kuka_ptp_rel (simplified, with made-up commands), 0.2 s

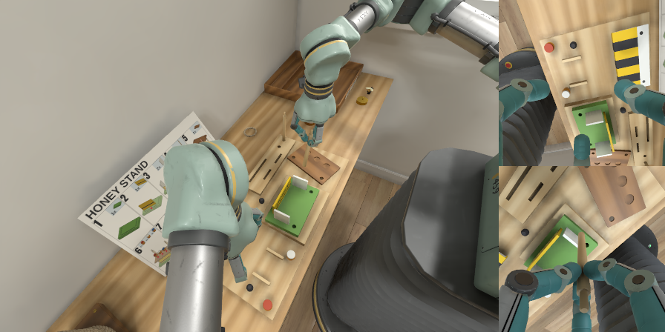R joints 105 25 -98 105 -110 103 33, 461 -75 259, 1 0 -100, -97 -24 -1, 6, tips 0 -9 145, 10 5 146, -11 6 146. L joints 104 52 -91 109 -119 119 34, 458 273 290, 0 0 -100, 96 29 0, 70, tips 0 43 147, 37 -21 147, -37 -21 147. Torso joints 364. Base. Camera 328 350 728, 39 -46 -80, -84 -54 -10

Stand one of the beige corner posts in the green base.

R: PTP_REL {A1 -2.58, A2 -1.42, A3 -0.13, A4 3.58, A5 -1.91, A6 -2.14, A7 3.03}
R: GRIP(0.0)
L: PTP_REL {A1 -0.02, A2 -0.07, A3 -0.02, A4 -0.11, A5 -0.01, A6 -0.01, A7 -0.03}
L: GRIP(70.0)
